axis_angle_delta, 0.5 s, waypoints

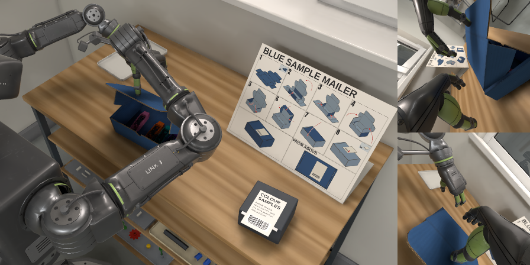R 518 -2 216, -7 -3 -100, 96 28 -8, 81, tips 15 -1 124, 21 95 126, 4 95 125, -12 95 121, -27 93 108. L 622 113 143, 30 -14 -94, -3 99 -15, 80, tips 15 1 125, 24 -94 125, 6 -95 125, -10 -40 66, -21 -39 60. Base. Camera -131 -680 999, 54 41 -73, 60 -80 0

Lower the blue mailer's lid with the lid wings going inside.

right position: -3.7 -0.1 -4.6; rotation: 0.11 -0.04 -0.99 0.5; gripper: 8.1; thumb: 0.0 0.0 0.0; index: 0.0 0.0 0.0; middle: 0.0 0.0 0.0; ring: 0.0 0.0 0.0; little: -0.1 0.2 -0.1
left position: 1.2 -8.2 -6.2; rotation: 0.39 -0.92 0.01 0.4; thumb: 0.0 0.0 0.0; index: 0.0 -0.1 -0.1; middle: 0.0 -0.1 -0.1; ring: 0.0 0.0 0.0; little: 0.0 0.0 0.0
base: 0.0 0.0 0.0
